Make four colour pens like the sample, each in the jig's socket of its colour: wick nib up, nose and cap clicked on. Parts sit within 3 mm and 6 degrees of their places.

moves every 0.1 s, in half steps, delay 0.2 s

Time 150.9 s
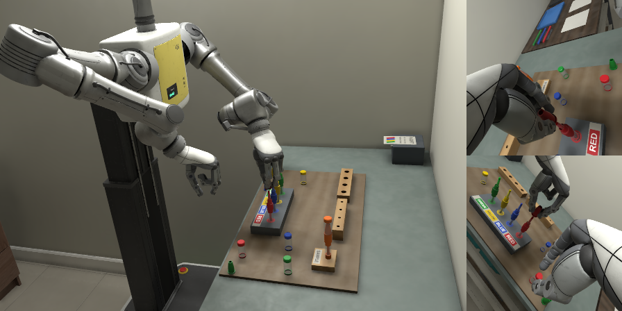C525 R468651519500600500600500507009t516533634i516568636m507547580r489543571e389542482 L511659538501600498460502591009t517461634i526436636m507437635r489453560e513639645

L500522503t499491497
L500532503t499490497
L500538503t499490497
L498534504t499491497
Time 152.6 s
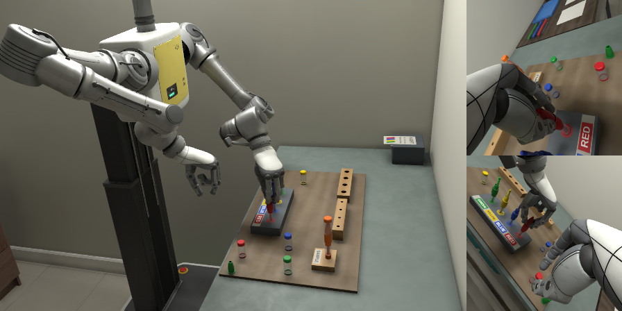C525 R468651519500600500600500507009t516533634i516568636m507547580r489543571e389542482 L511672537501600497460503591007t517460634i527437635m507438634r489454561e509644648

L498518504t499482493
L500522503t499482494
L500526503t499482493m500507498
L498530504t502480493i497508497m500507498
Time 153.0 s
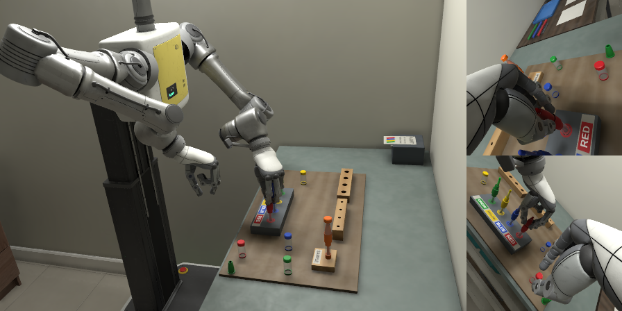C525 R468651519501600500600499507009t516533634i516568636m507547580r489543571e389542482 L511673537501600497460504591007t517461634i527438635m507438633r489454560e509645648

L499530506t502480493
L499530506t502479493
Lt502479493
Lt502479493
Lt502479493
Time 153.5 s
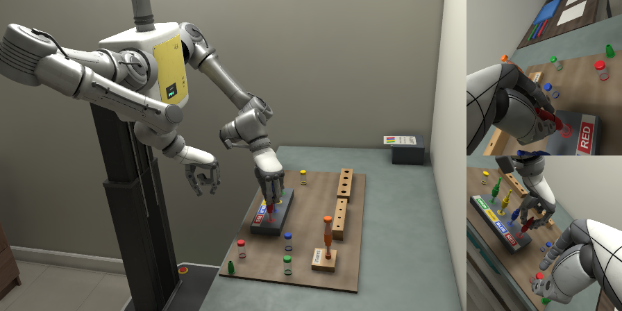C525 R468651519501600500600499507009t516533634i516568636m507547580r489543571e390542482 L511673537502600496460504592007t516462634i525438634m507439632r489454560e509645648

Rt500498500i500504500m499500502 Lt502479493
Rt498487502i501516502m499501516 Lt502479493
Rt495472502i503530502m498519540 Lt502479493
Rt494464499i506536499m499550550 Lt502479493
Rt495470497i506528497m501560536 Lt502479493
Ri506515497m502541513 Lt502479493
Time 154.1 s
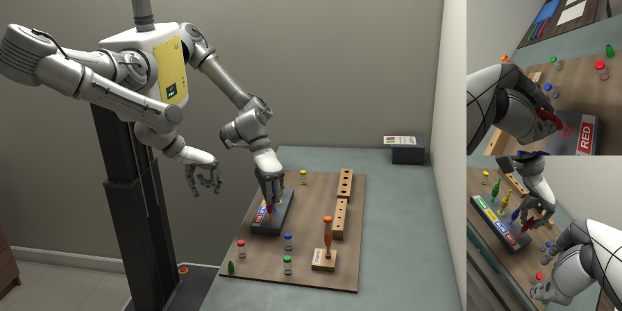C525 R468651519501600500600499507045t512513637i518592638m505556611r489543571e389542482 L511673537502600496460504592007t516462634i525438634m507439632r489454560e509645648

Rm501521501 Lt502479493
Lt502479493
Rt500502501i501500500m500499500 Lt502481494i499507498m500506500
R502502496t501507501i500496501m500492500 L499522506t501491498i499503499m500503500
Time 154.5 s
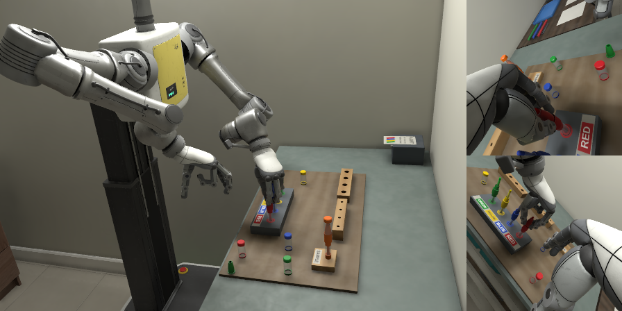C525 R468651519501600500600499507104t509490633i525612635m507610636r489543571e389542482 L511673537502600496460504592007t516462634i525438634m507439632r489454560e509645648

R506506491500502500500t502510501i500492501m500489500 L499512506t500501500i499500500m500501500
R507508485t502511500i500490500m500489500 L498502504i500499500m500499500
R507512482500502500500t502510500i500490500m500490500 L498490504e508492497
R509518479500504500500t502510500i500491500m500490500 L498488504t500500499i500499500m500498500e509490499
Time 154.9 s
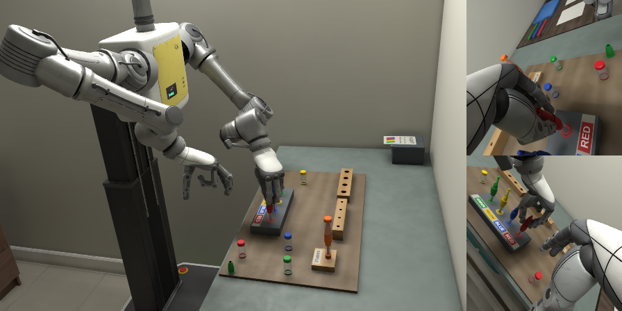C525 R469652517500600500600500506089t510499634i525606636m506602635r489543571e390543482 L511673537501600497460503592009t516464634i525437635m507439632r489454560e509645648

R512522472500506500500t502510500i500490500m500489500 L498490504t500501500i500498500m500498500
R512528466500506500500t502510500i500490500m500489500 Lt499506500i500494500m500493501r500501502
R512534466499506498500t502510500i500491500m500493500 Lt499508500i500492500m500490502r500501506
R515536467499508498500t501509500i500491500m500495500 Lt499506500i500494500m500492502r500501507
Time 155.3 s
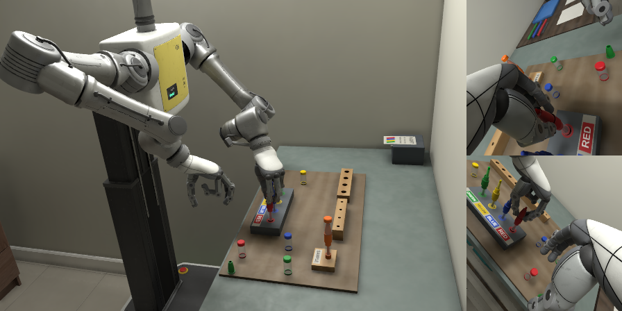C525 R472656511500600500600500503063t512511634i525593636m506588636r489543571e392547480 L511671538501600498460503592013t516465634i525435635m507436632r489454560e510644648

R515538467498508501500t500502500i500496500m500496500 Lt500502500r500501506
R514540468498508501500t500502500i500495500 L498486504m500500501r500501505
R512540469499508498500t499500500i500498500 L498468504i500500501r500501504
R513540471499508498500t500499500 L501446504500498500500m500500501
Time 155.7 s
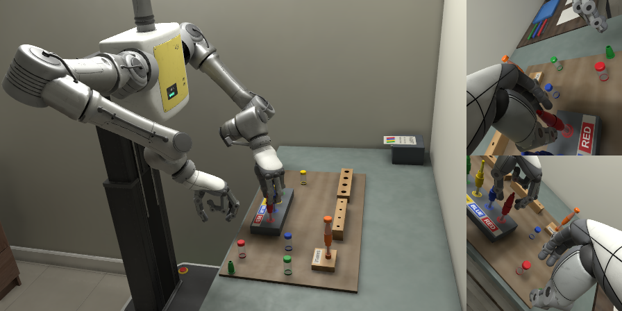C525 R475665503500600500600500497047t513519634i525584636m506581636r489543571e394555477 L511671538501600498460502591028t515472634i526428635m507427634r489456568e510643647

R512542472500506500500t500502500i500498500 L504424505500496500500
R511542475500506500500t500502500m500499500 L526420518500490500500
R510538476497506500500t500501500m501500500 L552430537500482500500e537466510
R509532481497506500500t500501500 L573442553500478500500e557452530
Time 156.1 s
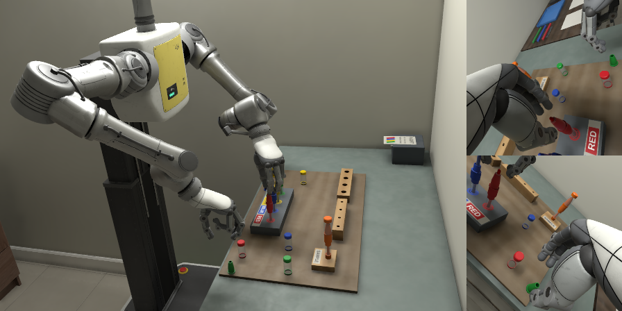C525 R478675496500600501600500492044t514520634i525581636m506580636r489543571e397563474 L513658538501600497457503590028t515471634i526428636m507427635r489456571e514639645

R508526487 L584452560501476502500e569440544
R506520491499504498500 L588460562501472502500e559446546
R502514493 L589466561503472500500e538466542
R498508497 L586472561502472499500e524480537
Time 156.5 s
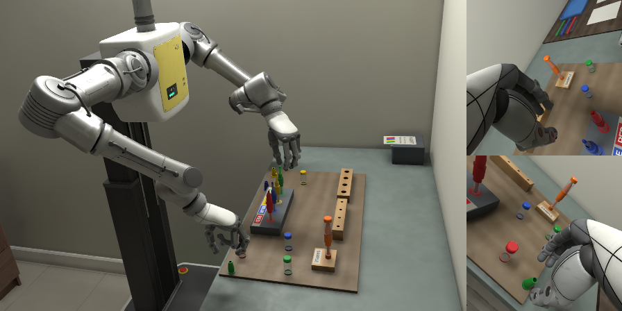C525 R480682491500600500599500488042t514521634i525580636m507580635r489543571e399569473 L529646550501600498442502582028t515471634i526428636m507427635r489456571e527628655

L586474561502472499500
L588476562500472500500
R500498503 L590480563500470500500
L592484564503470500500
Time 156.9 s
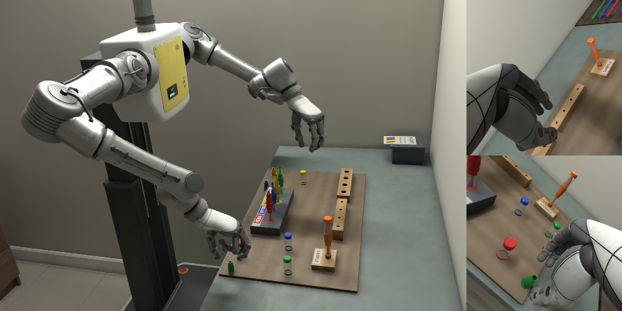C525 R481684490501600500599499487042t514521634i525580636m507580635r489543571e399570473 L549640563501600499426501567028t515471634i526428636m507427635r489456571e531625664

L592486564503472500500
L590488563502472499500
L590490563502474499500e514480529
L589494564500474500500e513480528
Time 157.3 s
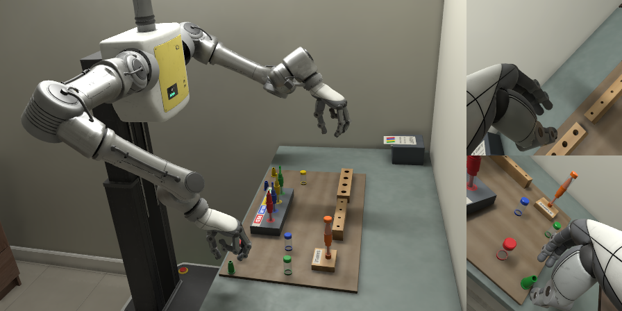C525 R481684490501600500599499487042t514521634i525580636m507580635r489543571e399570473 L570637576500600500413500549028t515471634i526428636m507427635r489456571e534622671

L586498561499476498500e510482525
L571500550500482497500
L546500536502488499500
L521500519
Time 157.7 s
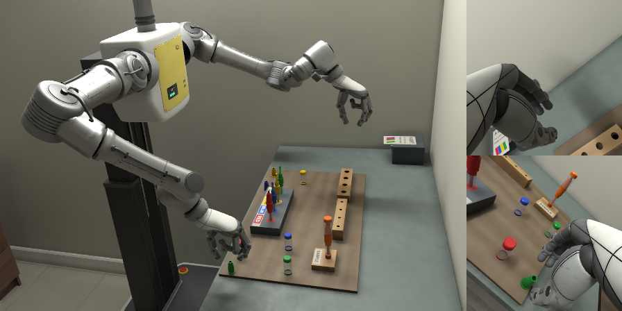C525 R481684490501600500599499487042t514521634i525580636m507580635r489543571e399570473 L589636589500600500405500532028t515471634i526428636m507427635r489456571e537618677

L506500508499498498500
hold
L497498502
R498498504i500498500m499499500
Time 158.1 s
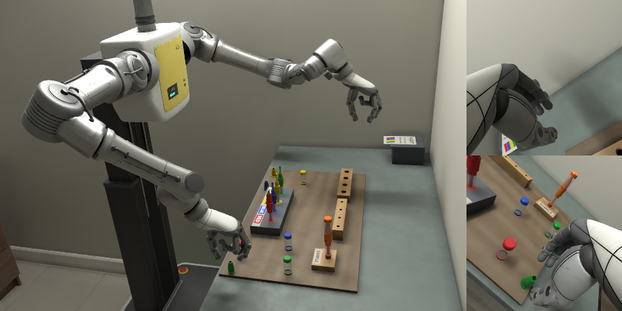C525 R481684490501600500599499487042t514521634i525580636m507580635r489543571e399570473 L594637593500600500404500528028t515471634i526428636m507427635r489456571e537617678

R498508504t501504500i500494500m499495500
R498522504t501505500i500493500
R497532502t501505500i500493500m500495500
R497538502t501504500i500493500m500495500
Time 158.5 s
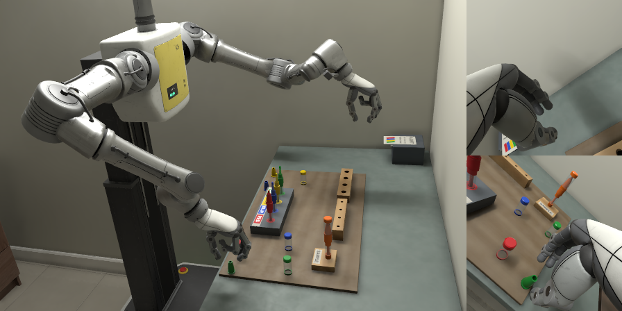C525 R481685490501600500599499487037t514523634i525576636m506577636r489543571e400572473 L594637593500600500404500528028t515471634i526428636m507427635r489456571e537617678

R498532504t501504500i500493500m500495500
R498522504t501504500i500493500m500495500
R500510503t501504500i500493499m500495500
R500502503t501504500i500493499m500495500
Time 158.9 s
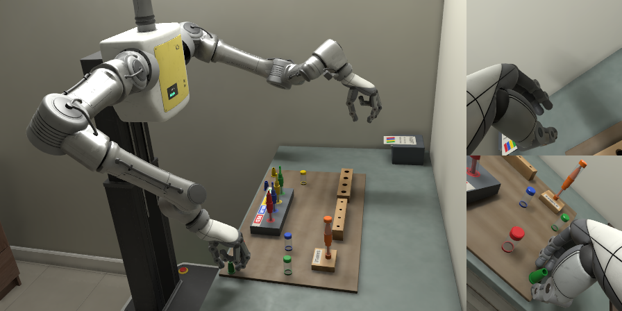C525 R481693490500600500599500487024t515529634i525567636m506571636r489543571e400579473 L594637593500600500404500529028t515471634i526428636m507427635r489456571e537617678

Rt501504500i500494500m500495500
Rt501504500i500495500m500495500
R497498502t500499500i500498500m500494500
Rt500499500i500500499m500494500
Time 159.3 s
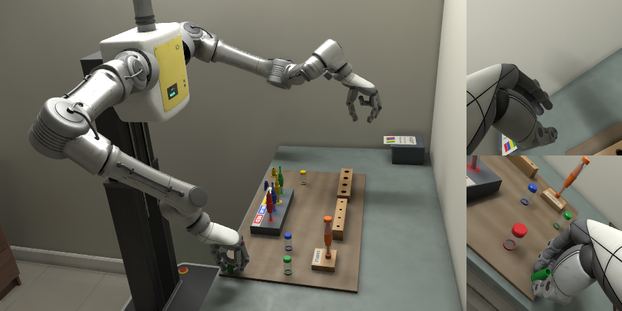C525 R481694490501600500599499487013t516533634i526560636m506564636r489543571e400580473 L594637593500600500404500529028t515471634i526428636m507427635r489456571e537617678

Rm500494500
Rt501505499i500497499m500499499
Rt501511498i499495499m500499498r500500499
Rt501512497i499495499m500498498r500500497
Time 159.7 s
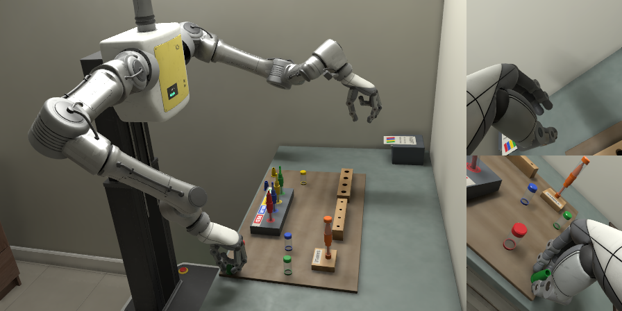C525 R481694490501600500599499487012t515531635i526559635m506559636r489543571e400579473 L594637593500600500404500529028t515471634i526428636m507427635r489456571e537617678

Rt501509498
Rt501507498r500500497
Rt500507498r500500497
Rt500507498r500500497
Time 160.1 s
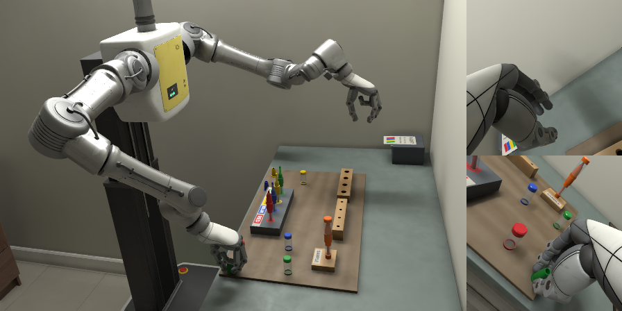C525 R481694490501600500599499487009t516534634i526558636m507560636r489543568e400579473 L594637593500600500404500529028t515471634i526428636m507427635r489456571e537617678

hold
Rt501508498r500501497
hold
R498488504
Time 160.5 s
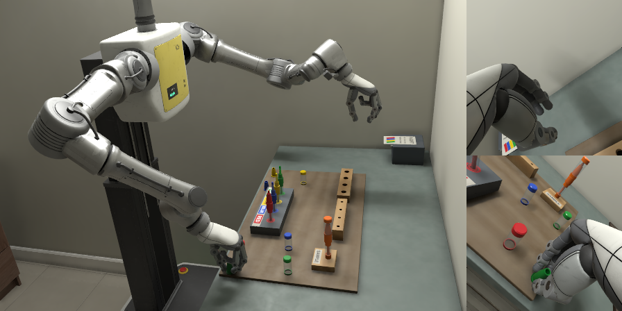C525 R481694490501600500599499487009t516533634i526558636m507560636r489544564e400579473 L594637593500600500404500529028t515471634i526428636m507427635r489456571e537617678

R499470506t501508498r500502499
R505444516500498500500
R511420529500496500500
R521414549500496500500
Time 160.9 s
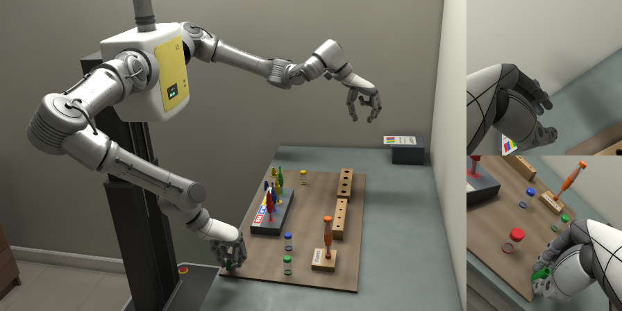C525 R481688491501600500599499488009t516534634i526558636m507560636r489546562e400574473 L594637593500600500404500529028t515471634i526428636m507427635r489456571e537617678

R530420565500496500500t501509498i499494498
R537430577500494500500t501510498m500496498r500500499
R539440583500494500500t501511498i498493498
R541448587502494499500t501510497
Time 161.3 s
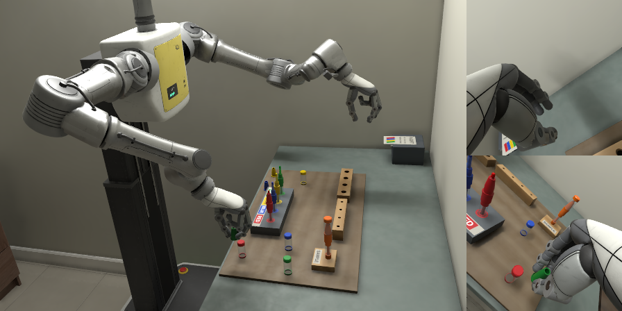C525 R488670504501600500600499491009t516534634i526558636m507560635r489546562e401567473 L594637593500600500404500528028t515471634i526428636m507427635r489456571e537617678

R543454593502494499500t501510497r500501499e553530491
R544458594500494500500t501510497e569546492
R547464595500494500500e578554495
R545470596502494499500e584560500
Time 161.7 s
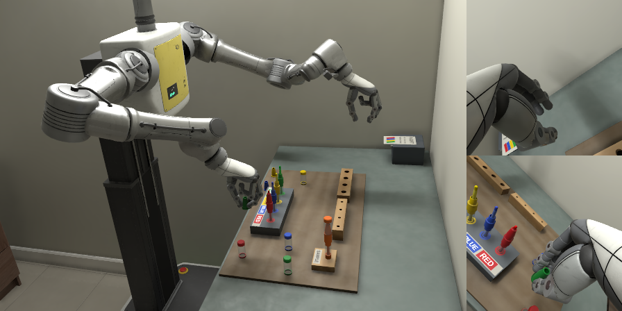C525 R497660523501600500600499496009t516534634i526558636m507560635r489547561e412574472 L594637593500600500404500529028t515471634i526428636m507427635r489456571e537617678

R545474596500494497500
R546476597499494498500
R548482599499494498500
R546488600499494498500
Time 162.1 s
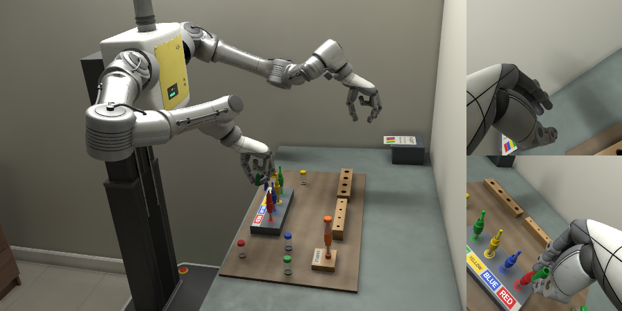C525 R508655544502600500600498500009t516534634i526558636m507560635r489547560e433587473 L594637593500600500404500528028t515471634i526428636m507427635r489456571e537617678

R546494600502494499500t501509497
R546504597502494499500t500507498i499494497m500498499
R544514591499494498500t500507498r500499501
R532520571t501509498
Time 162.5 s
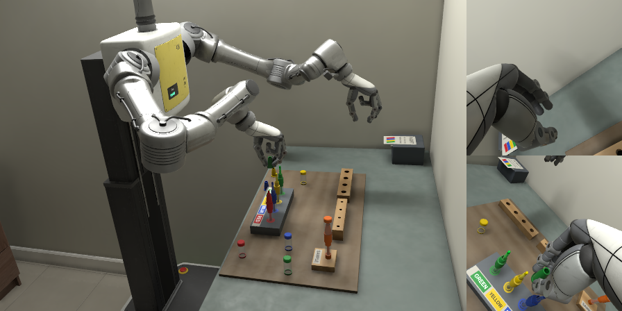C525 R519654566502600500600498505009t516533634i526557636m507560635r489547560e457600484 L594637593500600500404500528028t515471634i526428636m507427635r489456571e537617678

R519522546t501510498m500497499
R507516522t501510498r500500499
Rt501508498m500498499
Rt501507498r499500500
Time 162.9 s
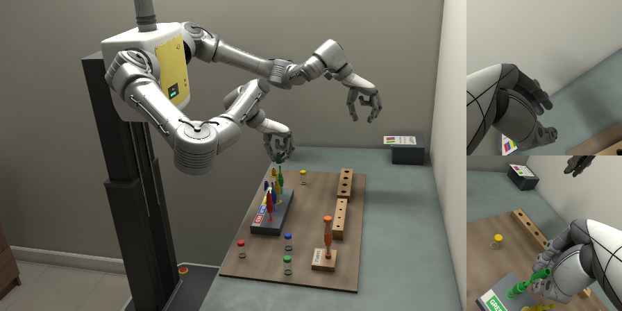C525 R524658577502600500600498506009t516534634i526557635m507560636r489546561e468607492 L594637593500600500404500529028t515471634i526428636m507427635r489456571e537617678

Rt501507498r500500501
hold
hold
hold
hold
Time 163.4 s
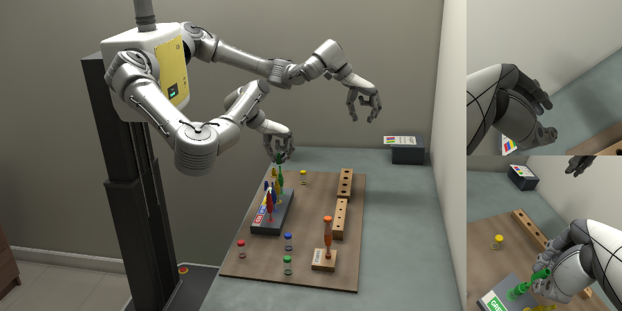C525 R524658576503600500600497506009t516533634i526557635m507560635r489546561e468607492 L594637593500600500404500528028t515471634i526428636m507427635r489456571e537617678

R497498500
hold
hold
R500510503
R500522503
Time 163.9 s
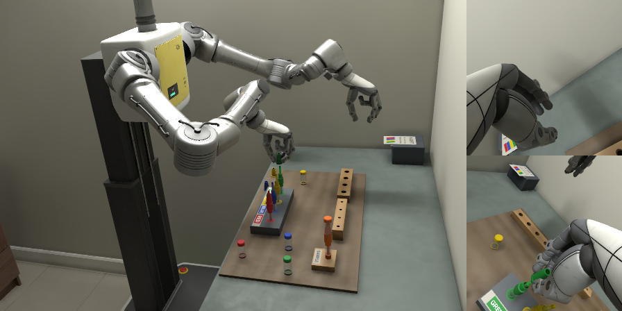C525 R524658576503600500600497506009t516533634i526557635m507560635r489546561e467607492 L594637593500600500404500529028t515471634i526428636m507427635r489456571e537617678

R497532502
R498538501
R498536501
R498526501
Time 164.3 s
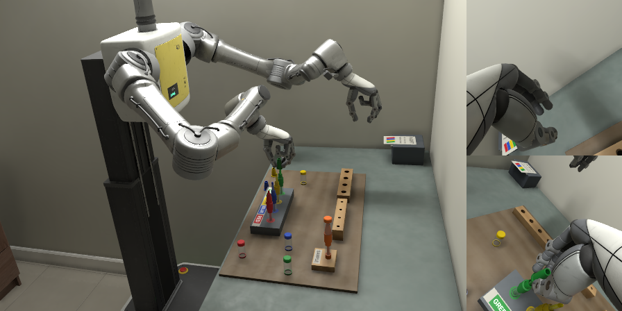C525 R524665576502600500600498506009t516533634i526557635m507560635r489546561e466611493 L594637593500600500404500529028t515471634i526428636m507427635r489456571e537617678

R497512502
hold
hold
hold
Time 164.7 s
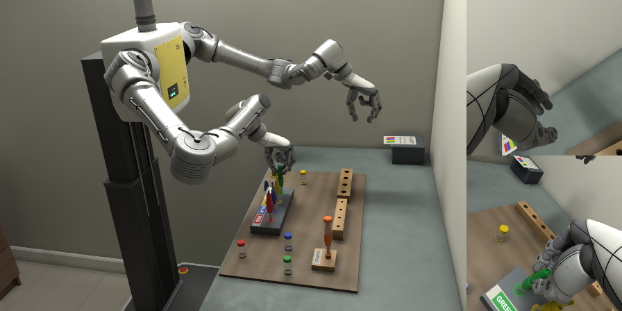C525 R524669576503600500600497506009t516533634i526557635m507560635r489546561e465613493 L594637593500600500404500529028t515471634i526428636m507427635r489456571e537617678

R498506501t502512497i498493498m499496498
R498512501t502515496i497492497m499494498
R498514501r500500499
R500512503i497491497
R500512503
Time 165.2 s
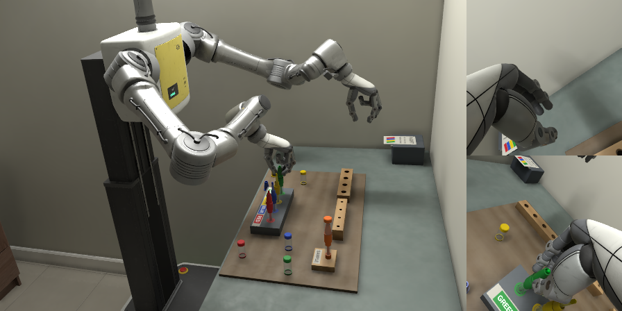C525 R524671576503600500600497506008t516534634i526557635m506560636r489546561e465614493 L594637593500600500404500529028t515471634i526428636m507427635r489456571e537617678

R498516501t502516495i498490496m500494497
R497520500t502519494m500493497
R497524500t503521493i498490495
R496528501t502522493i498492497m500492497
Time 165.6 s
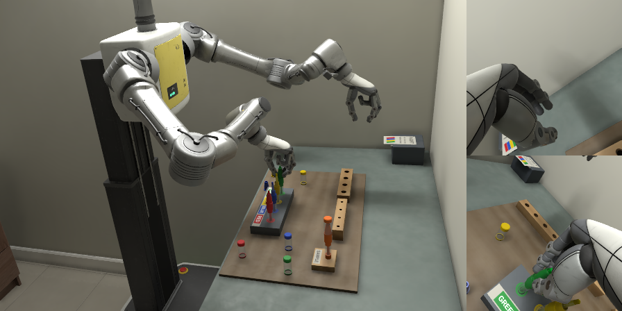C525 R524672576503600500600497506007t516534634i525555635m506558634r489546560e464614493 L594636593500600500404500529028t515471634i526428636m507427635r489456571e537617678

R496530501t502522493
R494530499t502522493
Rt502522493
Rt502523493
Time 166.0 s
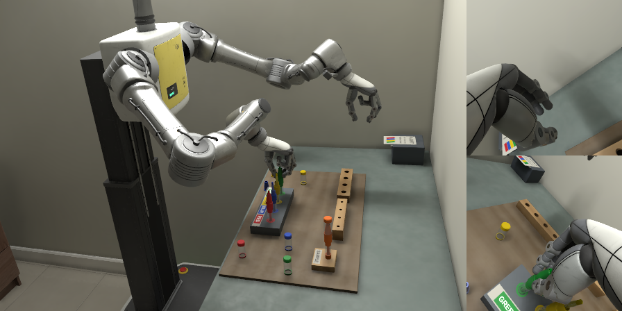C525 R524673577504600500600496506007t516533634i525554635m507558632r489546560e465615494 L593636593500600500404500529028t515471634i526428636m507427635r489456571e537617677

Rt502523493
R494526499t502517495i499495498m499494499
R494518499t501506499i500498499m500498500
R494508499t500499500i500501500m501500500
R494496499m500501500
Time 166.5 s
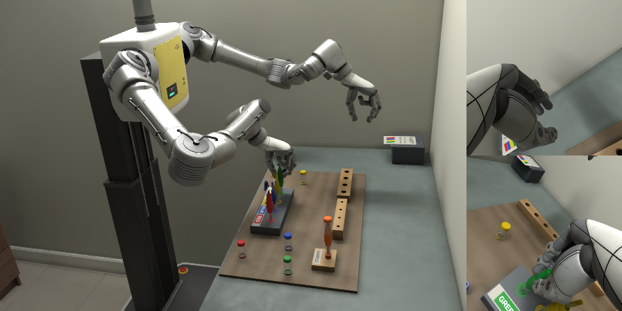C525 R524673577503600500600497506007t516532634i525554635m506558632r489546560e465615494 L594637593500600500404500529028t515471634i526428636m507427635r489456571e537617677

R496488501i499501500m500501500
R496488501t500500499i500501500m500501500
R497492502t500498500i500503500m500503500
Rt499494500i501510500m500509501r500499503
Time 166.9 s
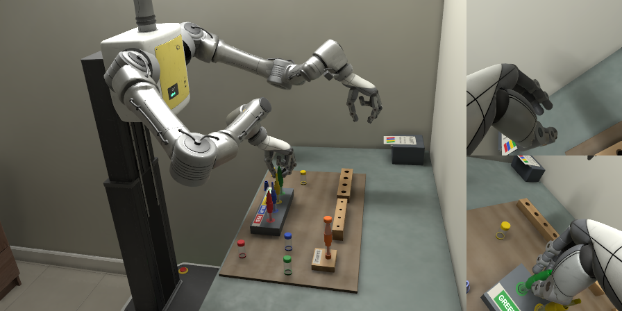C525 R524672576502600500600498506011t515530635i525556635m507560632r489546560e465614493 L594637593500600500404500529028t515471634i526428636m507427635r489456571e537617678

Rt499493500i500519500m500515502r500498506
Rt499492499i500519500m500514502r500497507
R498496501t499493500i500514501m500511502r500499506
R498482501t499496500r500500505
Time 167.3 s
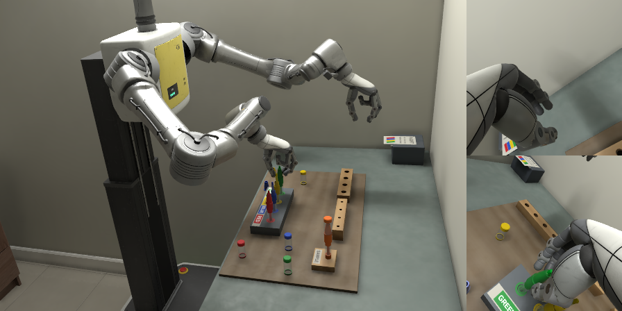C525 R524671576503600500600497506030t514524634i526570635m507572634r489544565e465614493 L594637593500600500404500528028t515471634i526428636m507427635r489456571e537617678

R498466501t500499500r500500503
R497450502t500502500
R496444505500498500500e511474495
R492466516500492500500e508490501
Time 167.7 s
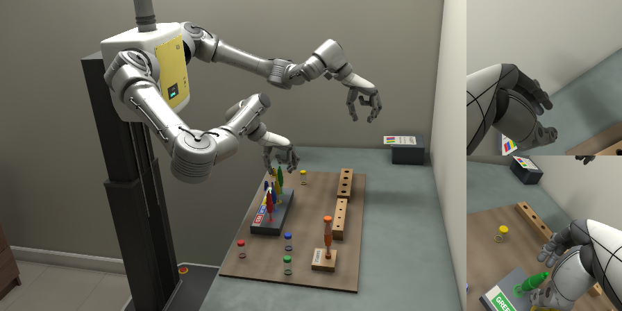C525 R524666576503600500600497506044t514520634i526579636m507579635r489544571e466610492 L594637593500600500404500529028t515471634i526428636m507427635r489456571e537617678

R484498529500486503500t500501500
R476528542500476503500
R472546550500468500500
R472554550500464500500
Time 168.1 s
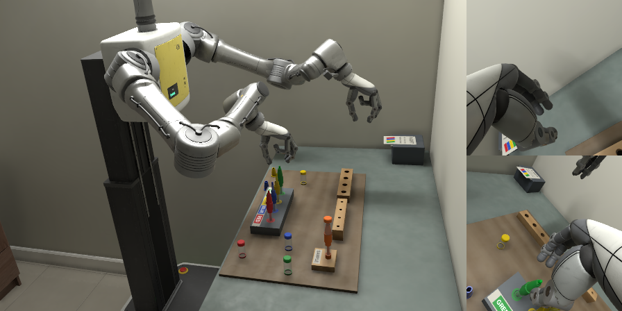C525 R522662580502600500599498514042t514521634i526579636m507579635r489543571e468610494 L594637593500600500404500529028t515471634i526428636m507427635r489456571e537617678

R473556547500464503500
R474560546500466503500
R475560543501468502500
R481546531501476502500
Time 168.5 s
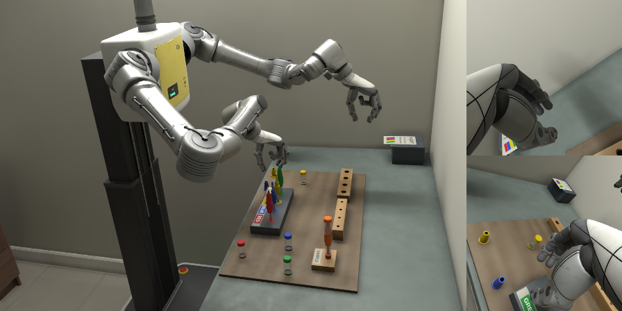C525 R516674591501600500592500540042t514522634i526579636m507579636r489543571e469616498 L594637593500600500404500529028t515471634i526428636m507427635r489456571e537617678

R487532519500486500500
R493516510500492500500
hold
hold
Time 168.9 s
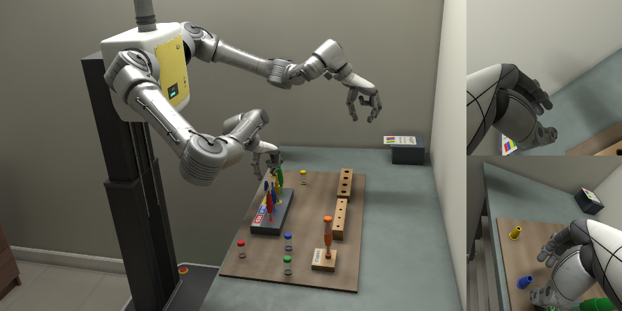C525 R512683597500600499584500554042t514522634i526579636m507579636r489543571e470619500 L594637593500600500404500529028t515471634i526428636m507427635r489456571e537617678

hold
R497512502t501504500i500495500m500496500
R497528502t501505500i500494500m500495500
R497536502t501505500i500494500m500495500
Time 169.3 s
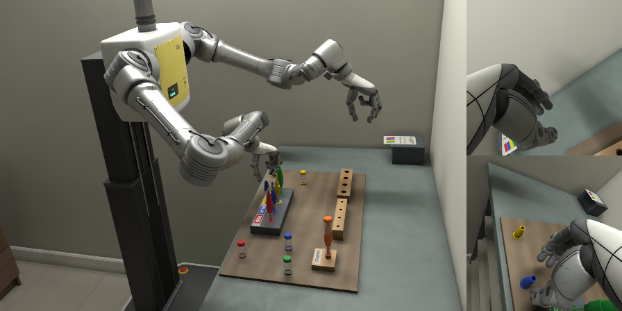C525 R512685597500600500584500555040t514522634i526578636m507579636r489543571e470619500 L594637593500600500404500529028t515471634i526428636m507427635r489456571e537617678

R497538502t501504500i500493500m500495500 L498498501
R498532501t501504500i500494500m500495500
R498520501t501504500i500493500m500494500
R498508501t501504500i500493500m500494500
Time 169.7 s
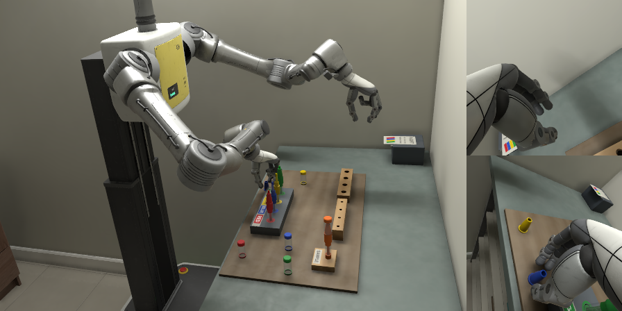C525 R512693597500600500584501555026t515528634i526569636m507572636r489543571e468623501 L594637593500600500404500529028t515471634i526428636m507427635r489456571e537617678

Rt501504500i500493500m500494500
Rt501504500i500493499m500494499
Rt501504500i500493499m500494499
Rt501504500i500494500m500495500
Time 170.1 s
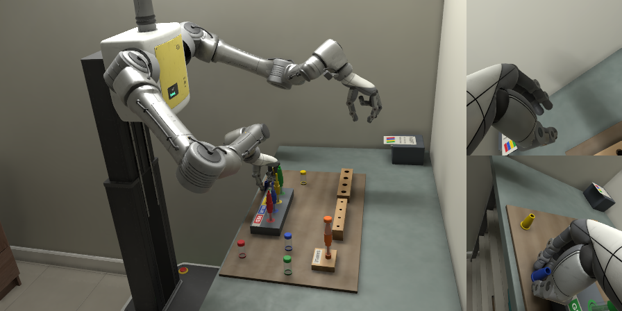C525 R512694597500600500584500554014t516533634i526561636m507564635r489543571e468624501 L594637593500600500404500529028t515471634i526428636m507427635r489456571e537617678

Rt500499500i499500500m500496500
Rt500504499i499498499m500500499
Rt501509497i498496498m500498498r500500498
Rt501512497r500500497
